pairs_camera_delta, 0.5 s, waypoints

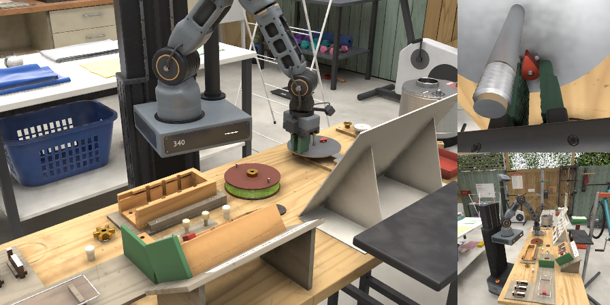R 208 -17 1462, 2 91 41, 63 31 -71, 14. Base. Camera 630, -2 -91 -41

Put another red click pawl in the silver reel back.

position x=+0 y=+1 z=+1 grip=+15 | base forward=+0 left=+0 turn_left=+0.0
